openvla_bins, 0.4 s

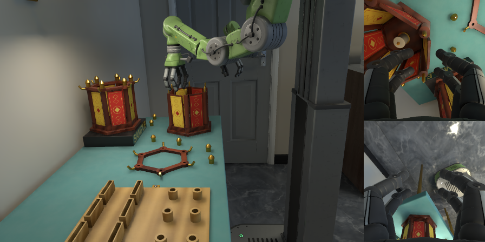R 296 -277 1634, 6 95 31, 85 11 -51, 51, tips 18 -33 147, 18 33 147, -18 32 146, -18 -32 146. L -23 -153 1235, 6 95 31, -60 28 -75, 36, tips 18 26 147, 18 -26 147, -18 -26 147, -18 26 147. Base. Camera 455, -6 -95 -31

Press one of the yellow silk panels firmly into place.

128 128 128 128 128 128 102 128 128 128 128 128 128 128 128 128 128 128 128 129 140 132 128 128 128 73 128 128 128 128 128 128 128 128 128 128 128 128 128 128 128
